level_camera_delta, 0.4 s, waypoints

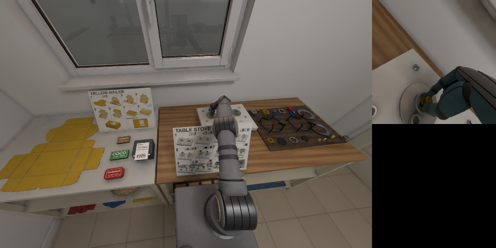R 202 664 699, 0 100 0, -14 0 99, 3, tips 10 27 105, 16 48 105, 5 38 58. Base. Head -6 49. Camera 753, 0 75 66, 100 0 0

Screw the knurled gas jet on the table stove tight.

R500500500500500500504t504497500i497505500m500500499 B500500500
